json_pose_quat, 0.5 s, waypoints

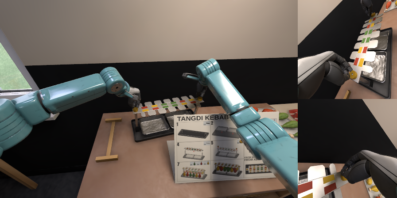R 667 -345 181, 0 0 -100, 74 -67 0, 0, tips 25 46 119, 23 60 125, 6 62 124. L 610 17 182, 0 0 -100, -89 45 0, 0, tips 7 -46 120, 24 -59 125, 6 -55 124. Base. Head -6 36. Camera 155 -9 563, 80 -8 -59, -10 -99 0
{"right": {"position": [0.667, -0.345, 0.181], "rotation": [0.001, -0.915, -0.404, -0.002], "gripper": 0.000, "thumb": [0.025, 0.046, 0.119], "index": [0.023, 0.060, 0.125], "middle": [0.006, 0.062, 0.124]}, "left": {"position": [0.610, 0.017, 0.182], "rotation": [0.002, -0.522, 0.853, 0.000], "gripper": 0.000, "thumb": [0.007, -0.046, 0.120], "index": [0.024, -0.059, 0.125], "middle": [0.006, -0.055, 0.124]}, "base": [0.000, 0.000, 0.000], "head": [-0.101, 0.635]}

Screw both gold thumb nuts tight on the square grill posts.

{"right": {"position": [0.663, -0.344, 0.181], "rotation": [0.002, -0.914, -0.405, 0.001], "gripper": 0.036, "thumb": [0.014, 0.021, 0.124], "index": [0.024, 0.070, 0.126], "middle": [0.006, 0.071, 0.125]}, "left": {"position": [0.607, 0.015, 0.180], "rotation": [0.000, -0.524, 0.852, 0.001], "thumb": [0.017, -0.060, 0.114], "index": [0.022, -0.047, 0.120], "middle": [0.005, -0.046, 0.119]}}
